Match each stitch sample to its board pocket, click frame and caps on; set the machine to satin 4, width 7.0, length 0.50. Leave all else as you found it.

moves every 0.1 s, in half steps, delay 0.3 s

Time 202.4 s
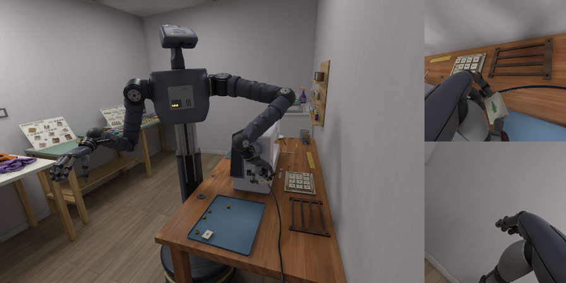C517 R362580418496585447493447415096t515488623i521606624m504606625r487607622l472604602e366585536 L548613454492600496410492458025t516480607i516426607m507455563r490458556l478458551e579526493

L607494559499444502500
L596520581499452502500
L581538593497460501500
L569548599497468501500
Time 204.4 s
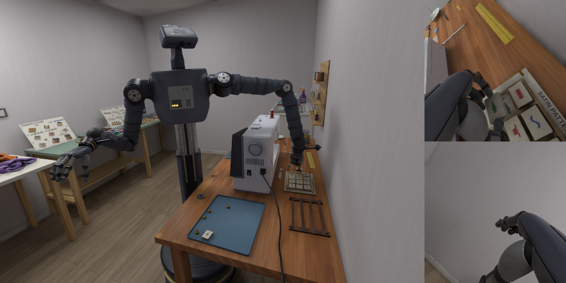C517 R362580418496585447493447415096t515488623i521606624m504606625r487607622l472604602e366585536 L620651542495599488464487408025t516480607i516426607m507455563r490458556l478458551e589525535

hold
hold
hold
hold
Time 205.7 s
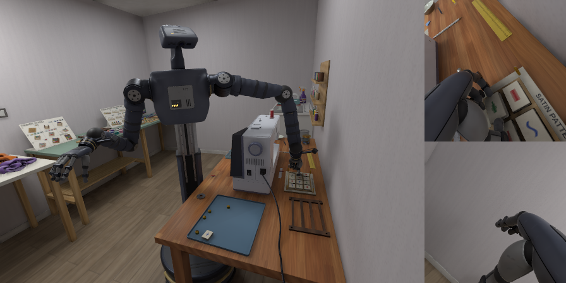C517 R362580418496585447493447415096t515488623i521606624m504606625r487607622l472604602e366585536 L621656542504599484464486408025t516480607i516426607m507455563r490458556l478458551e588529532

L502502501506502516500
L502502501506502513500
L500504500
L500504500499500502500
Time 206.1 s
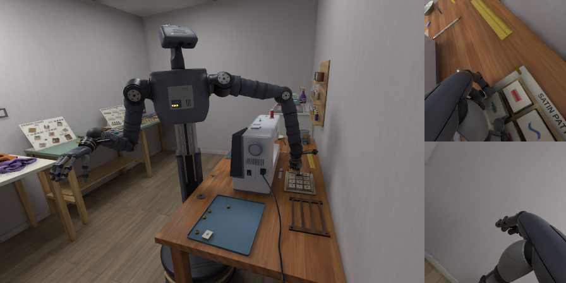C517 R362580418496585447493447415096t515488623i521606624m504606625r487607622l472604602e366585536 L620657543498599486464486408025t516481607i517427607m507455563r490458556l478458551e588531532

hold
hold
L500500500500500500500
hold
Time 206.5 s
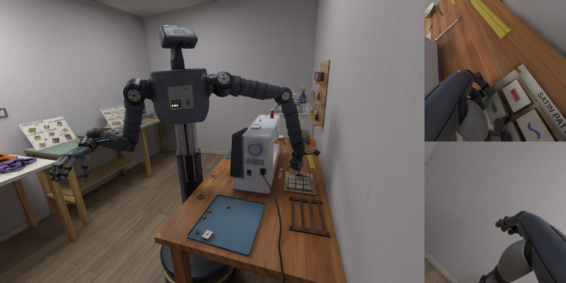C517 R362580418496585447493447415096t515488623i521606624m504606625r487607622l472604602e366585536 L620657543495599487464486408025t516481607i517427607m507455563r490458556l478458551e588531532

hold
hold
L500500500
hold
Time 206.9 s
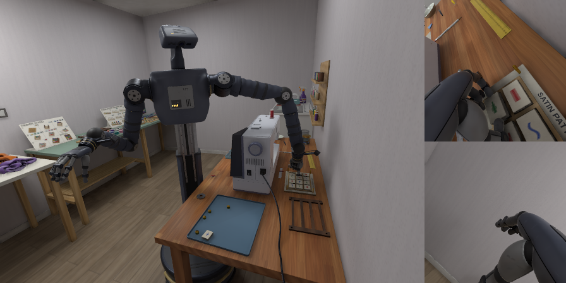C517 R362580418496585447493447415096t515488623i521606624m504606625r487607622l472604602e366585536 L620657543495599487464487407025t516481607i517427607m507455563r490458556l478458551e588531532

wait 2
Lt499492498i501507499r500499500
Lt500496499i501503499
Lt500501500i500500499r500501500
Lt500502500i500498500r500501500
Lt499503501i499497500
Lt499504502i499496501
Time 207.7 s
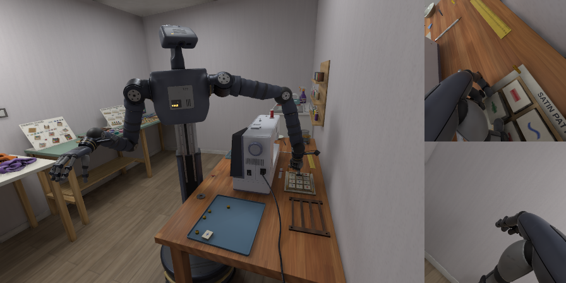C517 R362580418496585447493447415096t515488623i521606624m504606625r487607622l472604602e366585536 L620657543495599487465486407026t516481607i517426607m507455563r490457556l478458551e588531532

hold
Lt500503502
Lt500502502
L498488499503500499500t500502502
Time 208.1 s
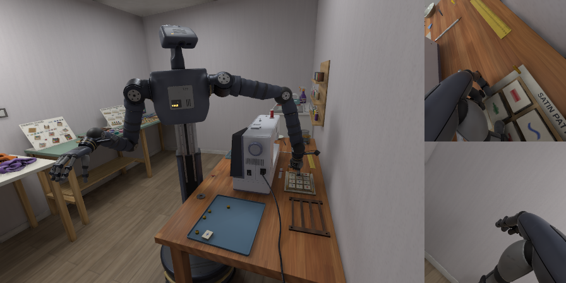C517 R362580418496585447493447415096t515488623i521606624m504606625r487607622l472604602e366585536 L620656543495599487465486407030t516484608i516423607m507455563r490458556l478458551e588531532

L498468496506500499500
L492446483508500498500t500500499i500500501m500501503r500501502l500501501
L480430461509500497500i500499501m500501507r500503503l501503503
L463430431507500497500m500502507r500501506l500501504
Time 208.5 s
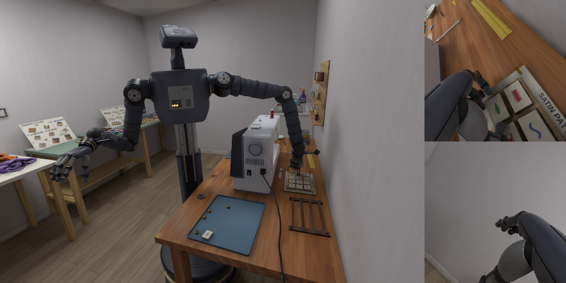C517 R362580418496585447493447415096t515488623i521606624m504606625r487607622l472604602e366585536 L620653542496599489464488407034t516487610i516421608m507455563r490458556l478458551e588527533

L453440408m500501507l500501503
L447448394t500500499r500500503l500499504
L446450392m500499503r500500502l501501504
L445450393r500500502l501501504
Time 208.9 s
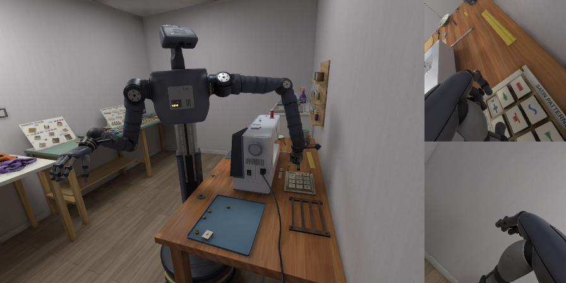C517 R362580418496585447493447415096t515488623i521606624m504606625r487607622l472604602e366585536 L614639530497600494464493407032t516486609i516421609m507457571r490460562l478460555e590518538

L443448392r500500502
L443448392r500500502
L442450394500498500500r500500502
L441450393500494500500
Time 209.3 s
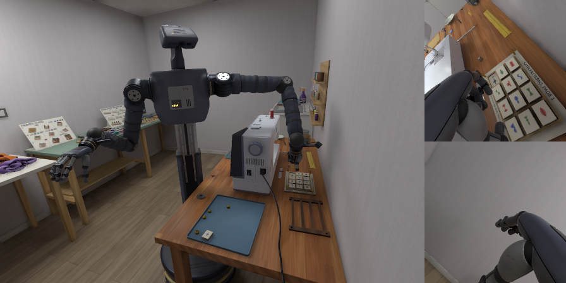C517 R362580418496585447493447415096t515488623i521606624m504606625r487607622l472604602e366585536 L602629507497600494464493407032t516486608i516421609m507456574r490460564l479461559e590517536

L438450393500492500500
L437450395502488501500e492510428
L436450399502482501500e488510423
L432450399500478500500
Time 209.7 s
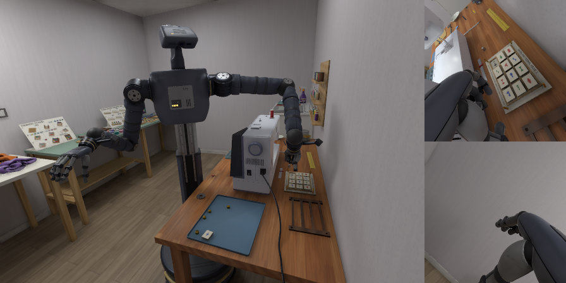C517 R362580418496585447493447415096t515488623i521606624m504606625r487607622l472604602e366585536 L590618485498600494467493406033t516486608i516421609m507456574r490460566l479461560e589521526

L424458404502474501500
L414472411502470501500
L404492419502464501500
L396514433502462501500
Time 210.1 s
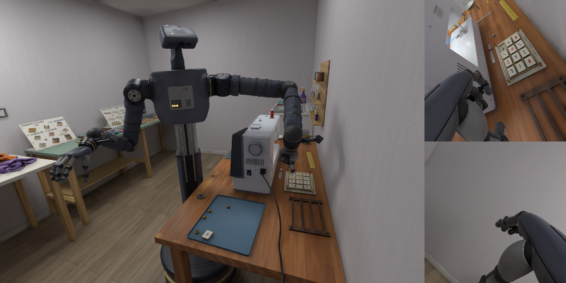C517 R362580418496585447493447415096t515488623i521606624m504606625r487607622l472604602e366586536 L576607463499600494483494402033t516486608i516421609m507456574r490460566l479461560e586523509

L390534446501462498500
L388546459500462500500
L389554466502462501500
L390556467501460503500e449540453
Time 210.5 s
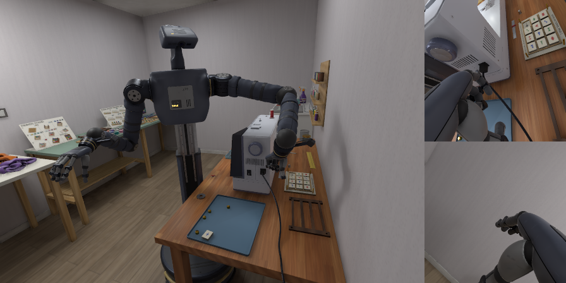C517 R362580418496585447493447415096t515488623i521606624m504606625r487607622l472604602e366586536 L554609448501600496510496401033t516486608i516421609m507456574r490460566l479461560e577530492

L389556466499460502500
L390556467500462500500
L387556468502462501500
L389556469501462503500
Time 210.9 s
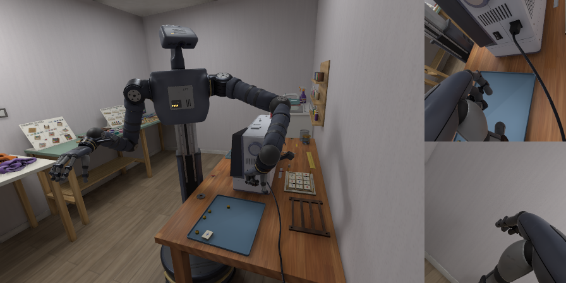C517 R362580418496585447493447415096t515488623i521606624m504606625r487607622l472604602e366586536 L530621441501600497538497408033t516486608i516421609m507456574r490460566l479461560e566539481

L390556467499462502500
L391556466499460502500
L391558466499460502500
L395556468499462502500
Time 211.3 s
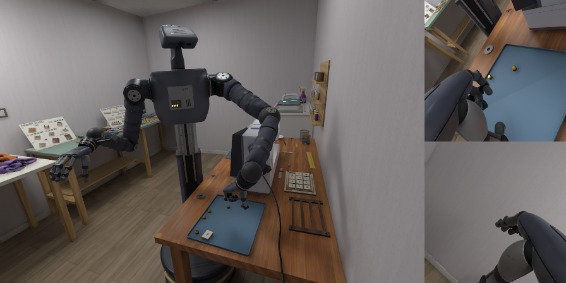C517 R362580418496585447493447415096t515488623i521606624m504606625r487607622l472604602e366586536 L507633434501600499562499422033t516486608i516421609m507456574r490460566l479461560e551549474

L401554469499466502500
L425554476497474501500
L458556487497486501500
L485542493497494501500
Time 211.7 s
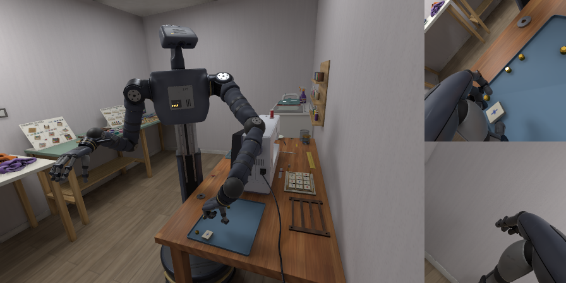C517 R362580418496585447493447415096t515488623i521606624m504606625r487607622l472604602e366586536 L484645427501600501582500442033t516486608i516421609m507456574r490460566l479461560e532558469

hold
hold
L502500501
Lt500499500i500501499
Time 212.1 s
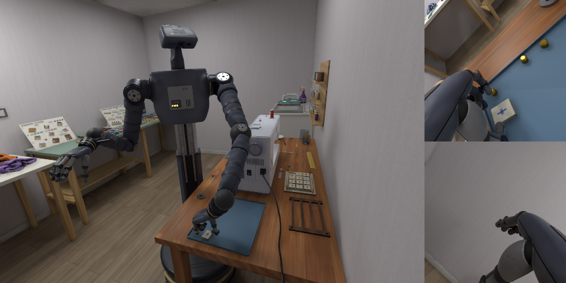C517 R362580418496585447493447415096t515488623i521606624m504606625r487607622l472604602e366586536 L478653425500600500586500448033t516486608i516421609m507456574r490460566l479461560e522562469

L503508499t501495498i501505499
L504518498
L503524499t500497499i500501500
L503522499t500497499i500503499r500500499l500500499
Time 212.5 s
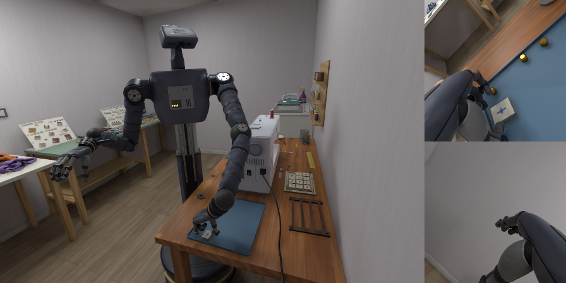C517 R362580418496585447493447415096t515488623i521606624m504606625r487607622l472604602e366586536 L478654425500600500585500448030t516484608i516422608m507456574r490460566l479461560e521562469

L500516500t500499500i500501500r500499500l501500500
L500510500t500498500i500504499r500500499l500500499
Lt500495499i501506498m500500497r500500497l500500498
Lt500501500i500500501m500500501r500500501l500500501
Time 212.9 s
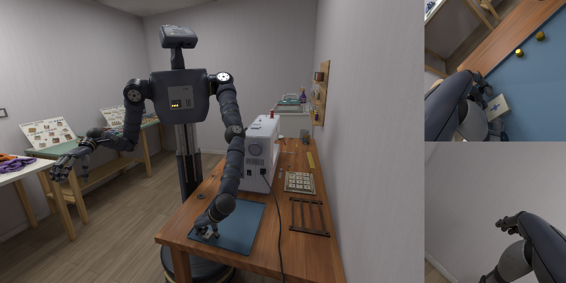C517 R362580418496585447493447415096t515488623i521606624m504606625r487607622l472604602e366586536 L479658425500600500585500448024t516480606i516426607m507456574r490460566l479461559e514563469

Lt500502500r500500501l500500501
L500504500i499495502r500500502
Li499496501
hold
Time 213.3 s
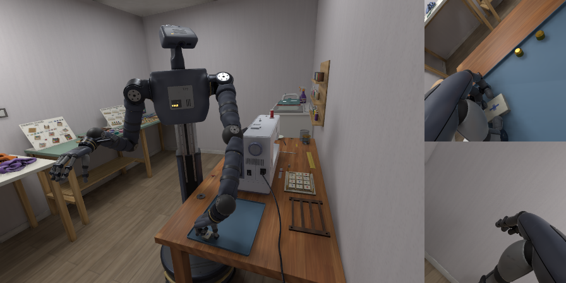C517 R362580418496585447493447415096t515488623i521606624m504606625r487607622l472604602e366586536 L479658425500600500585500448022t516479606i517428607m507456574r490460566l479461559e513563469

Li500499501
Lt501496500i501504500
hold
Li501505500
Lt500497500i500505500
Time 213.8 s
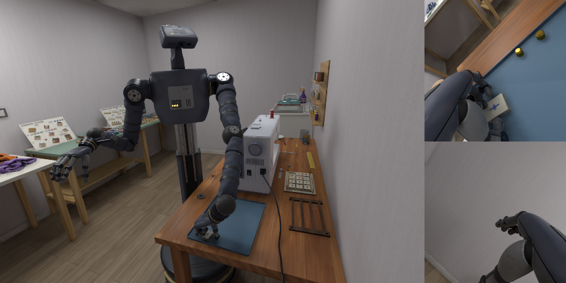C517 R362580418496585447493447415096t515488623i521606624m504606625r487607622l472604602e366586536 L479658425499600500585500448025t516480606i516426608m507456575r490460566l478461560e513563469

Li500504500
hold
Lt500501500i500501500
Lt500498499i500503499m500500498r500500498l500500498
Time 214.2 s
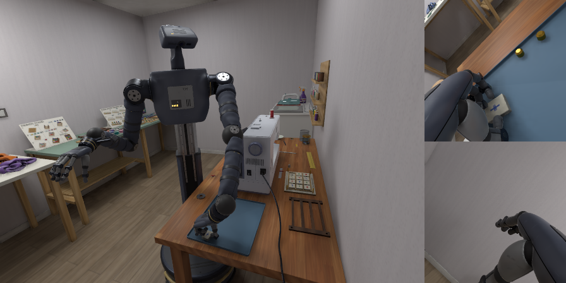C517 R362580418496585447493447415096t515488623i521606624m504606625r487607622l472604602e366586536 L478658425499600500585501448018t517476606i517431607m507456575r490460566l478461560e513563469

L503494499m500500497r500500497
L504474500t500496499i500503499m500500497r500500497l501500497
L526466515t500496499i501505499m500500497r500500497
L558476535t500496499i501506499m500500497r500500497l501499498
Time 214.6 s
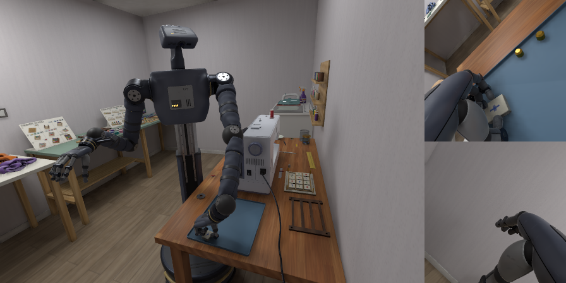C517 R362580418496585447493447415096t515488623i521606624m504606625r487607622l472604602e366586536 L479658425500600500585500448016t517476606i517433607m507456574r490460565l478461559e514563469

L580496549t500495498i501507498m500500497l500499498
L580508549t500493497i501508497m500500497r500499498l500499498
L557520537
L525532516t501492497i502509496m500500497r500499497l500499498
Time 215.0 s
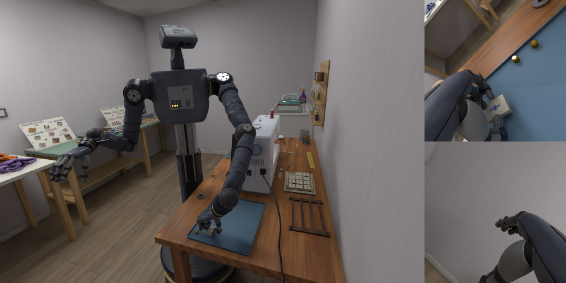C517 R362580418496585447493447415096t515488623i521606624m504606625r487607622l472604602e366586536 L487653430501600499585499448016t517475607i517433608m507456570r490460561l479460556e536562474

L504530505
L498514499m500500497l500499498
Lr500499498l500499498
hold
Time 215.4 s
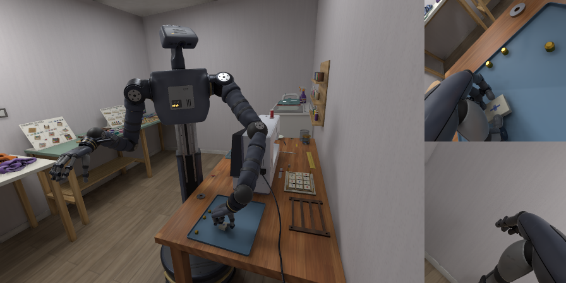C517 R362580418496585447493447415096t515488623i521606624m504606625r487607622l472604602e366586536 L496658436500600500585500448016t517475607i518433608m507456566r490459559l479459553e540564478

L501500498m500499499
Lm500499499r499499499
hold
L500502500
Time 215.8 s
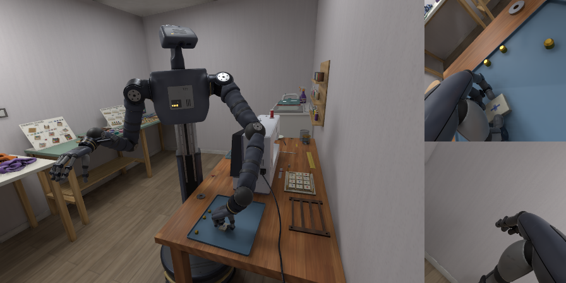C517 R362580418496585447493447415096t515488623i521606624m504606625r487607622l472604602e366586536 L496658436500600500585500448016t518475607i518433607m507456564r490458556l478458551e540564477

hold
L500500500
hold
hold
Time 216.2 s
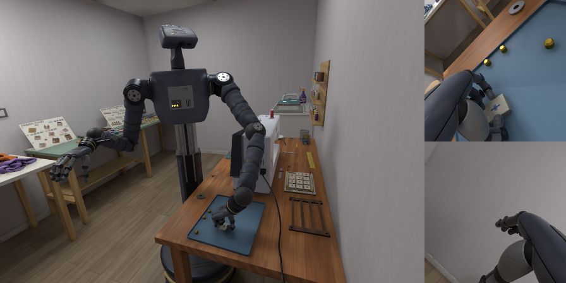C517 R362580418496585447493447415096t515488623i521606624m504606625r487607622l472604602e366586536 L496658436500600500585500448016t518475607i518433607m507455563r490458556l478458551e540564477

hold
Lt499494498i500506498
Lt500499500i500502500
Lt500501500i500499500
Lt500503500i500497500
Lt500504500i500496500
Lt500505500i500495500m500500501r500500501l500500501
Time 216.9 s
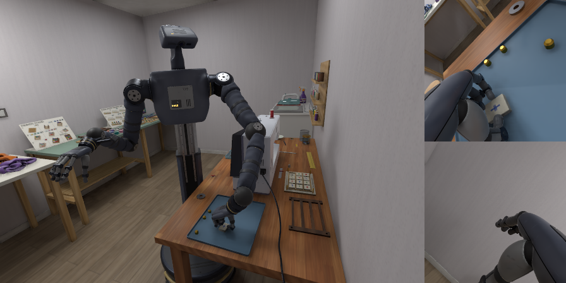C517 R362580418496585447493447415096t515488623i521606624m504606625r487607622l472604602e366586536 L496658436500600500585500448017t518475607i518433608m507455563r490458556l478458551e540563477

Lt499503500i499496500m500501505r500500503l501502503
Lm500500506r500501504l501503504
L500494500m500500506r500502507l500501504
L501480503m500500506r500500504l500500503
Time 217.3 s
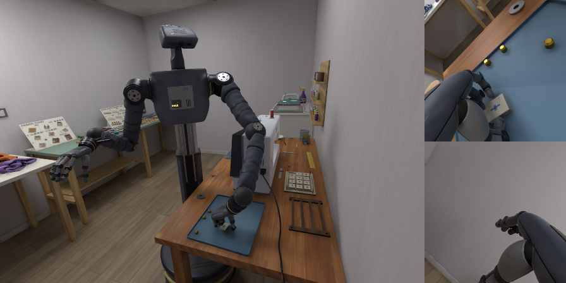C517 R362580418496585447493447415096t515488623i521606624m504606625r487607622l472604602e366586536 L496658436500600500585500448024t517481607i517427608m507455565r490458557l478459552e540563477

L501470503499506502500r500500503l500500503
L499470502498522503500m500501503r500500502
L500478500496540502500r500500502
L499488502496552502500r500500502l501500501
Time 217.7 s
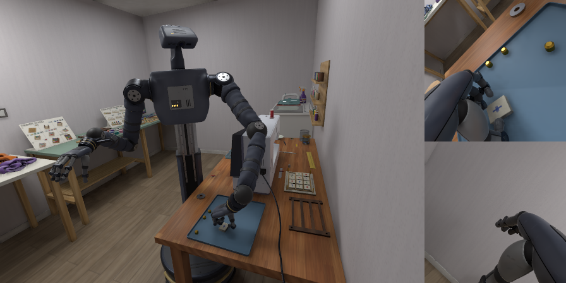C517 R362580418496585447493447415096t515488623i521606624m504606625r487607622l472604602e366586536 L496655436500600499585500447025t517481607i517426608m507456573r490459563l478460557e543562478

L500496500498558503500l501500501
L499500502498560503500r500501501
L500500500497562505500l500500501
L502500501498562506500
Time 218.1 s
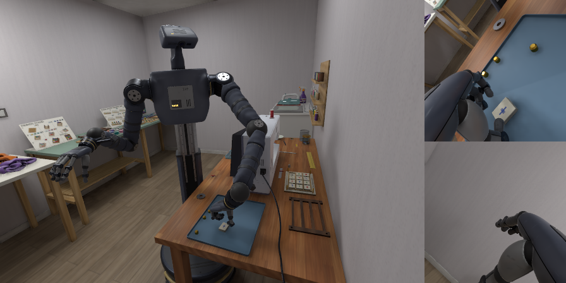C517 R362580418496585447493447415096t515488623i521606624m504606625r487607622l472604602e366586536 L496652436497600497565499424025t517481607i517426608m507456574r490459565l479461558e541560475

L502500501498560506500
L500500500500560504500
L500500500500562504500
L500500500500562504500
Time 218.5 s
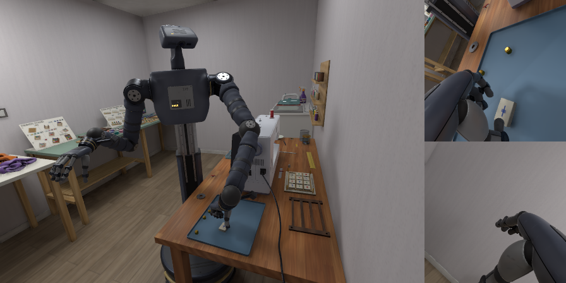C517 R362580418496585447493447415096t515488623i521606624m504606625r487607622l472604602e366586536 L496652436492600498525500403025t517481607i517426608m507456574r490460566l478461559e532559470

L500500500501560506500
L500498500501554506500
L500500500502548504500
L500508500501536503500
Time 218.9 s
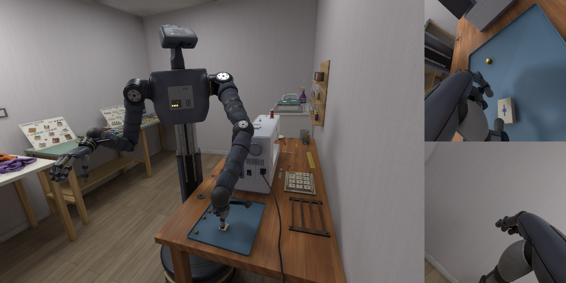C517 R362580418496585447493447415096t515488623i521606624m504606625r487607622l472604602e366586536 L496652436487599502480500402025t517481607i517426608m507456574r490460566l478461559e524558467

L498510499501524503500
L500508500500512500500
hold
hold
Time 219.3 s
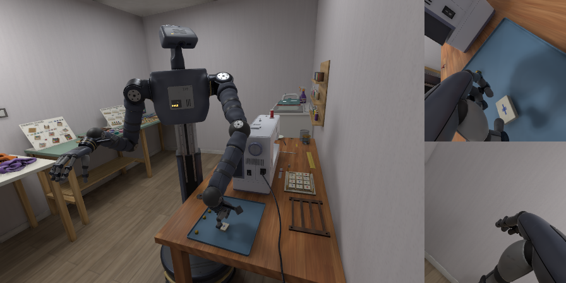C517 R362580418496585447493447415096t515488623i521606624m504606625r487607622l472604602e366586536 L496653436486599508449499414025t517481607i517426608m507456574r490460566l478461559e519557465

hold
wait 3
L501500503
hold
hold
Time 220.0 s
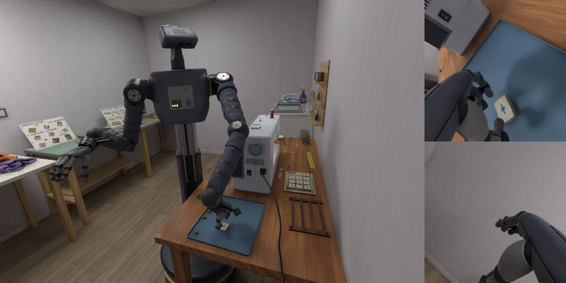C517 R362580418496585447493447415096t515488623i521606624m504606625r487607622l472604602e366586536 L496653436486599508448499415025t517481607i517426608m507456574r490460566l478461559e519558465

hold
L499514497500498500500t499505501i499494501
L498528496503496499500
L498530499i499496501
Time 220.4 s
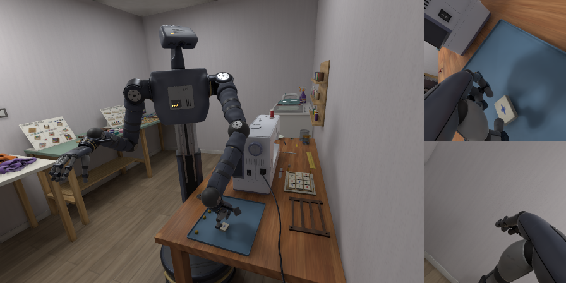C517 R362580418496585447493447415096t515488623i521606624m504606625r487607622l472604602e366586536 L496653437486599508448499415025t517481607i517426608m507456574r490460566l478461559e519558465

L498520499
L501510498498500499500
hold
hold
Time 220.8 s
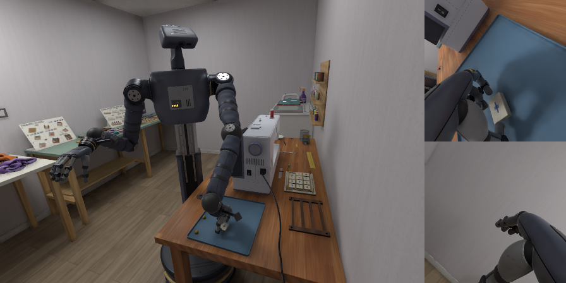C517 R362580418496585447493447415096t515488623i521606624m504606625r487607622l472604602e366586536 L496658436486599509449501414032t516486608i516421609m507456574r490460566l478461559e510561467

hold
L500500500t501496499i501504499
Lt501495499i501505499
hold
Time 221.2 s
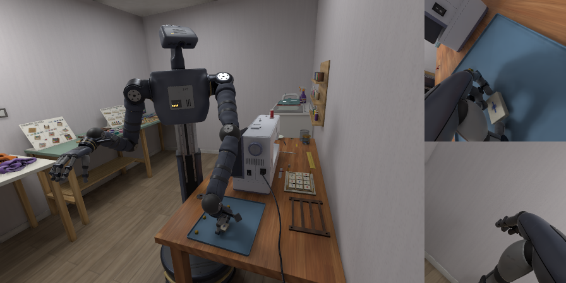C517 R362580418496585447493447415096t515488623i521606624m504606625r487607622l472604602e366586536 L496659436486599508449500414032t516486608i516421609m507456574r490460566l478461559e510561467

Lt500497499i500504499
Li500502499
Lt500496498i501505498m500500498r500500498l501500498
Lt500493498i501507497m500500497r500500497
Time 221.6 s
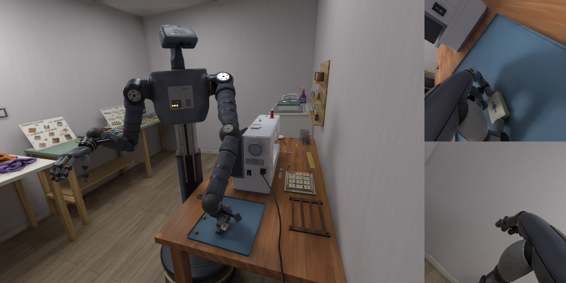C517 R362580418496585447493447415096t515488623i521606624m504606625r487607622l472604602e366586536 L496659436487599508449500414026t516482607i516425608m507456574r490460566l478461559e510561467

Lt500492499i501508498m500500497r500500497l501500497
L500496500m500500497r500500497
L500478500m500500497r500500497l500500498
L507454500t501492498m500500497r500500497l500500498
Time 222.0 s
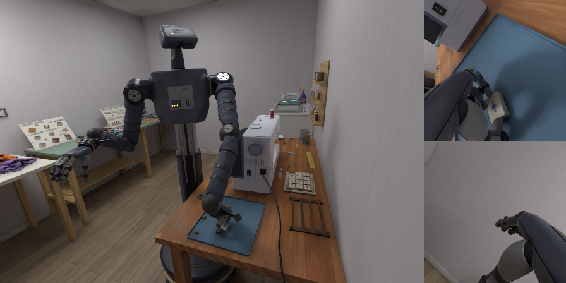C517 R362580418496585447493447415096t515488623i521606624m504606625r487607622l472604602e366586536 L496659436487599508449500414024t516480606i516426607m507456571r490460564l479461558e510561467

L531434503499498502500m500500497r500500497l500500498
L558426509498496503500
L588428511498494503500m500500497r500499497l500499498
L606434513498494503500
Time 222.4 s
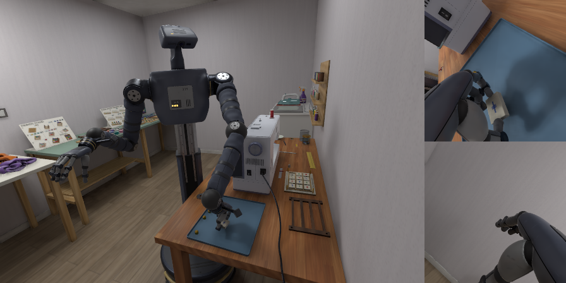C517 R362580418496585447493447415096t515488623i521606624m504606625r487607622l472604602e366586536 L497652436487599508449500414024t516481607i516426607m507456568r490460560l479460555e517558466

L615438514496492502500
L614440514496492502500m500499498r500499499l500499498
L614440514496492502500
L615440514496494502500
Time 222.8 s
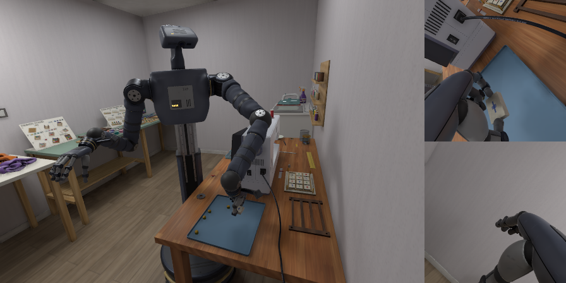C517 R362580418496585447493447415096t515488623i521606624m504606625r487607622l472604602e366586536 L519636439484599504454496411024t516480607i516426607m507456565r490459557l478459553e549545470

L614442519496494502500r500499499
L614448526498492503500
L613460542499492502500
L609476560497494501500
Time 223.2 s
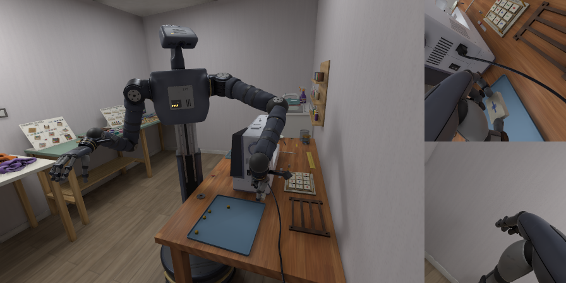C517 R362580418496585447493447415096t515488623i521606624m504606625r487607622l472604602e366586536 L541625442483598500458493410025t516480607i516426607m507455563r490459557l478459551e564537478

L598496577497494501500
L585514593497496501500
L571528603497496501500
L562536607
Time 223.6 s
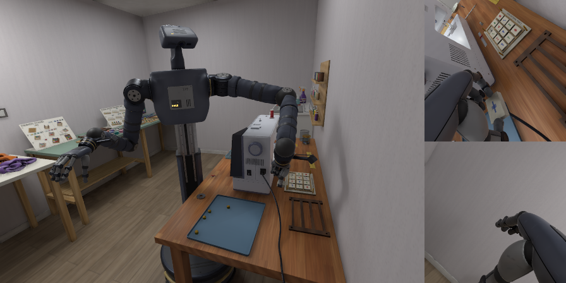C517 R362580418496585447493447415096t515488623i521606624m504606625r487607622l472604602e366586536 L566618454481598496464490407025t516480607i516426607m507455563r490458556l478459551e581528498

L557540608500498500500
L554540611500498500500
L553538613
L553536613
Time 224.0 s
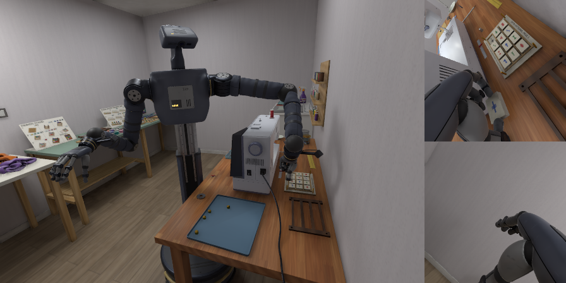C517 R362580418496585447493447415096t515488623i521606624m504606625r487607622l472604602e366586536 L579624474481598495465488407025t516480607i516426607m507455563r490458556l478459551e586526512

L551536614
L551536614500498500500
L551534614
L549532615
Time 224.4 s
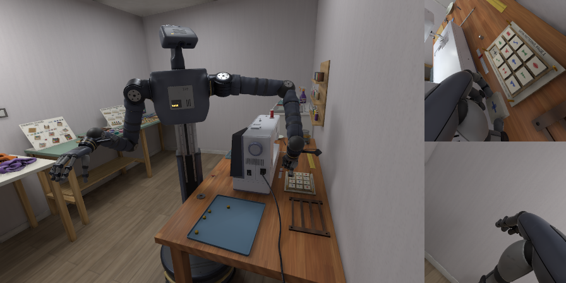C517 R362580418496585447493447415096t515488623i521606624m504606625r487607622l472604602e366586536 L592633501481598494466488407025t516480607i516426607m507455563r490458556l478459551e590521530

L549532615
L548534614
L545536607
L540540593
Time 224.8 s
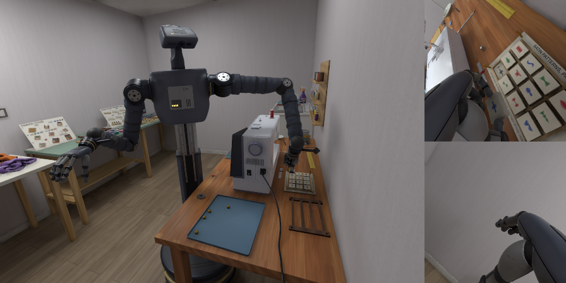C517 R362580418496585447493447415096t515488623i521606624m504606625r487607622l472604602e366586536 L602640526481598494467488406025t516480607i516426607m507455563r490458556l478459551e590519537

L526546560e496534476
L512548529
L504532505498500499500
hold
